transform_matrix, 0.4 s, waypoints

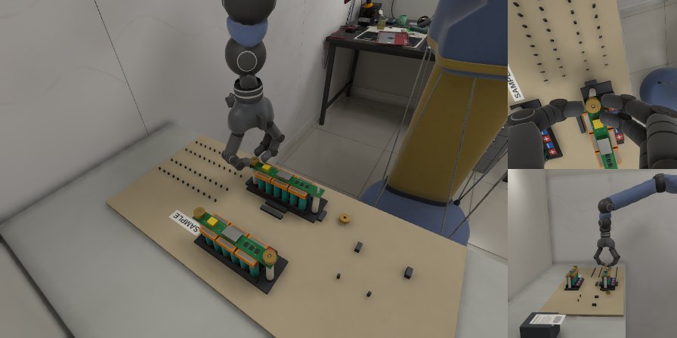R 718 -561 103, -1 1 -100, -90 44 1, 24, tips 0 -24 158, 15 23 160, -15 23 160. Base. Camera 1147 -312 529, -64 -37 -67, -46 88 -5
matrix: -0.443 -0.897 -0.010 0.718 -0.897 0.443 0.007 -0.561 -0.002 0.012 -1.000 0.103; gripper: 0.024; thumb: 0.000 -0.024 0.158; index: 0.015 0.023 0.160; middle: -0.015 0.023 0.160
base: 0.000 0.000 0.000

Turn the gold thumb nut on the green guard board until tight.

matrix: 0.325 -0.946 -0.008 0.718 -0.946 -0.325 0.003 -0.558 -0.005 0.007 -1.000 0.105; gripper: 0.025; thumb: 0.000 -0.023 0.158; middle: -0.015 0.022 0.160
